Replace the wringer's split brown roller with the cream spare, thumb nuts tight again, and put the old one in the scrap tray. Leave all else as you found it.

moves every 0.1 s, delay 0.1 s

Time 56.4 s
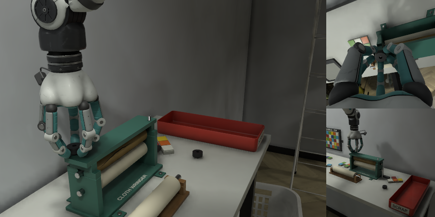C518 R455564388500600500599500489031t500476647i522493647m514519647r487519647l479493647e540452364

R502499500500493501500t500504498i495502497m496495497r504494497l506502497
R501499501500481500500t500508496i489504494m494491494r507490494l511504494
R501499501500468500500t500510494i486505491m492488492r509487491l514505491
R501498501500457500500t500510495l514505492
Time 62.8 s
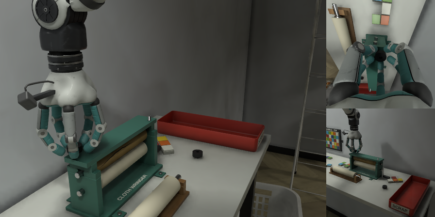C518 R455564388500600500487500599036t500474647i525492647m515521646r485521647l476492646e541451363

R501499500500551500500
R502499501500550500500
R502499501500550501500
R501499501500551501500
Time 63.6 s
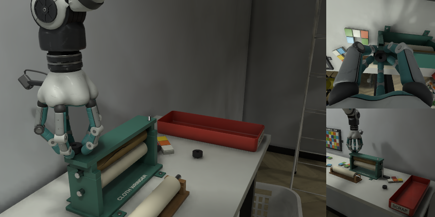C518 R455564388500600500599500516036t500474647i525492647m515521646r485521647l476492646e540451363

R501498501500521501500
R501499501
hold
hold
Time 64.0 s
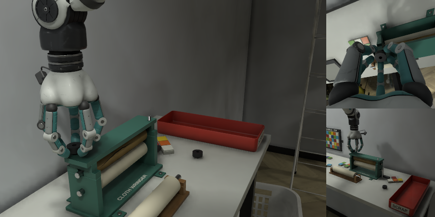C518 R455564388500600500599501488036t500474647i525492647m515521646r485521647l476492646e541451363

R501499500500499500500t500503500i496501500m499498500r502497500l503501500
Rt500505500i495502500m498496500r503496500l504501500
R502499500500499500500t500505500i494502500r503495500l504501500
R502498500500497500500t500505500m497496500l505501500
R502498501500486500500t500501500i498501499m499499500r501498499l501500500
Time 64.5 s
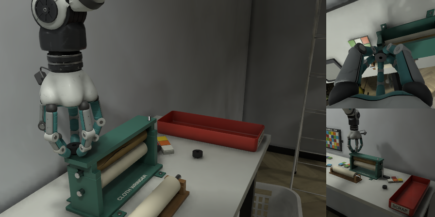C518 R455564388500600500599500489028t500478647i521493647m514518646r487518647l479493647e541451363

R501499501500473500500t500506497i490503495m495494496r506492495l508503496
R501499500500461500500t500511493i482505489m491488491r511486490l515506490
R502498500500453500500t500509495i485504492m493489493r510488492l514506492
R502498500500450500500t500509495i484504491m492489493r511488491l514506492
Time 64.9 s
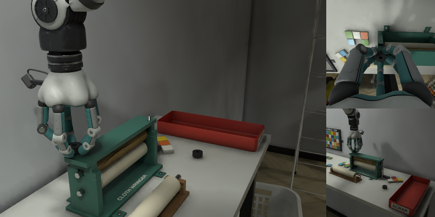C518 R455564388500600500596500527024t500481646i519495647m511516645r488516646l480493646e541451363

R502497500500450500500t500511494i482504490m491488492r512486490l516506491
R502497501500449500500t500513493i479505488m489486490r513484488l518506489
R501497501499449500500
R501497501499450500500r513485488
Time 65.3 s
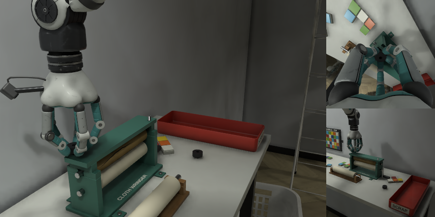C518 R455564388500600500551500586023t500481646i519495646m512515645r488515646l481494646e541451363

R502497500500450500500i479504488
R502497500500449500500
R502497500500449500500
R502497501500449500500
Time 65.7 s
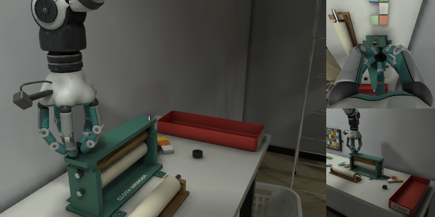C518 R455564388500600500477500597022t500481646i519495646m511515645r488515646l481494646e541451363

R502497501500449500500
R502497501500450500500
R501497501500450500500m489487491r514485489
R501497500500449500500
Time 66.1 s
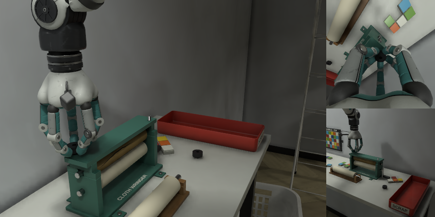C518 R455564388500600500415500553022t500481646i519495646m512515645r488515646l481494645e541451363

R502497500500449500500
R501497501500449500500
R501497501500450500500
R502497501500450501500
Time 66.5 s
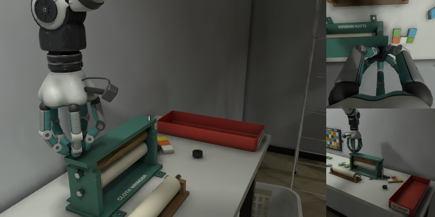C518 R455564388500600500402500479022t500481646i519495646m512515645r488515646l481494645e541451363

R501497501500449501500
R501497500500449500500i479503488m489488491r515485488l519505489
R501497500500449500500
R501497500500449500500
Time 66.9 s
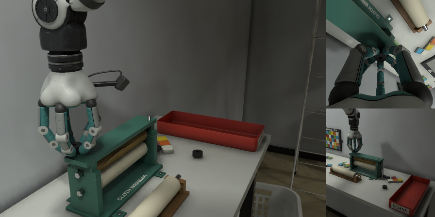C518 R455564388500600500444500417023t500481646i519495646m512515645r488515646l481494645e541451364

R501497501500450500500
R501497500500450501500
R502497500500449501500
R502497501500449500500
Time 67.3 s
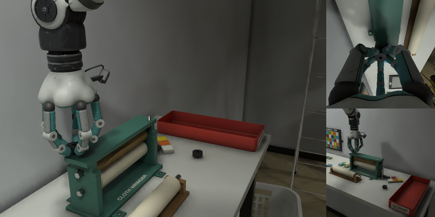C518 R455564388500600500518500402023t500481646i519494646m512515645r489516646l481494645e541451364

R501497500500450500500
R501497500500450501500
R502497500500460501500
R502497500500480500500
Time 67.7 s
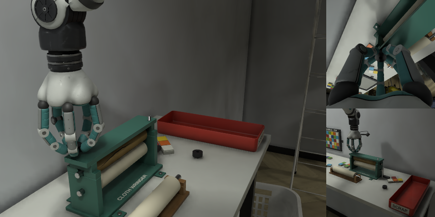C518 R455564388500600500581500442023t500481646i519494646m512515645r489516646l481494645e541451364

hold
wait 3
Rt500507497i488501494m493494496r509492494l511502495
Rt500501500i499500500m499499500r501499500l501500500
Rt500499500i501500500m500501500r500501500l499500500
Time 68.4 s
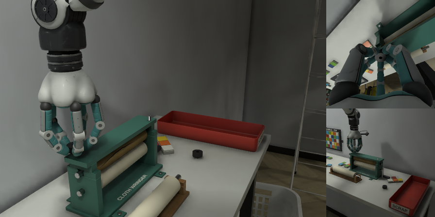C518 R455564388500600500590500457023t500481646i519494646m512515645r489516646l481494646e541451363

R501498501500503500500m500501500r500501500
R501499501500514500500t500500499i500500499m500501499r500501499l500500499
R502499500500527500500t500499499i500500499m500501499r500501499l499500499
R502499500500539500500t500497499i503499499m501502499r498502499l497499499
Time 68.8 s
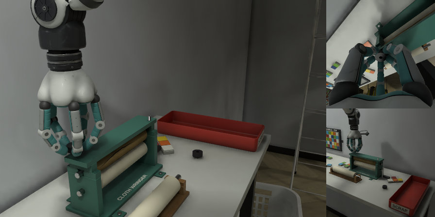C518 R455564388500600500586500448027t500479646i521494647m513517646r488518647l479494646e541451363

R501499500500547500500t500497500i503499500
R501499501500550500500t500497500i502499500l499499500
R502499501500550500500t500499501i502499501m501501501r498502501
R502499501500551500500t500499500m501501501l499499501
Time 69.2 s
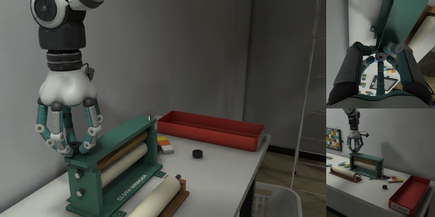C518 R455564388500600500535500406032t500476646i523493646m514519645r486519646l477493645e541451363

R502499500500551500500t500499500m501502501
R501499500500550500500t500499500
R501499500500550500500t500499501
R501499500500551500500
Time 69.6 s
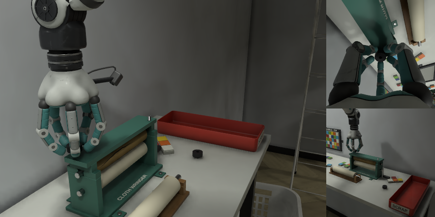C518 R455564388500600500460500408035t500474646i524492647m515520646r485521647l476492646e541451363

R502499501500551500500
R502499501500550500500
R502499501500550500500
R501499500500551500500
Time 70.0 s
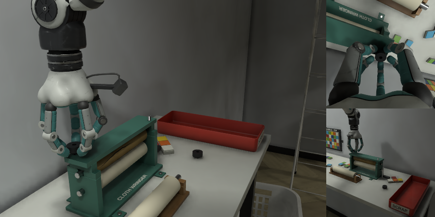C518 R455564388500600500407500462036t500474647i524492647m515521646r485521647l476492646e541451364

R501499500500551500500
R501498500500550500500
R502498500500550501500
R502499501500551501500
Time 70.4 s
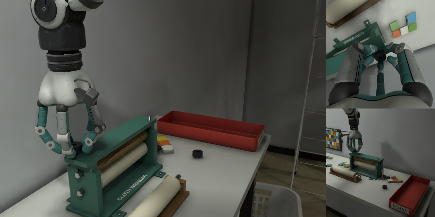C518 R455564388500600500407500537036t500474647i524492647m515521646r485521647l476492646e540451363

R501499501500551500500
R501499501500550500500
R501499500500550500500
R502499500500550500500
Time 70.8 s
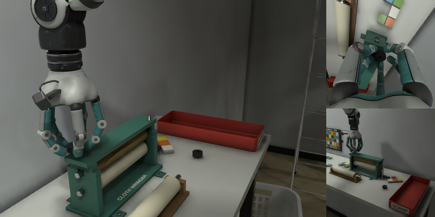C518 R455564388500600500459500591036t500474647i524492647m515521646r485521647l476492646e541451363

R502499500500551500500
R502498500500551501500
R501498501500550501500
R501499501500550500500
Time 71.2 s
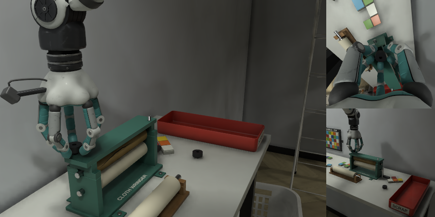C518 R455564388500600500535500594036t500474647i524492647m515521646r485521647l476492646e541451363

R501499501500551500500
R502499500500551500500
R502499500500550500500
R501499500500549500500
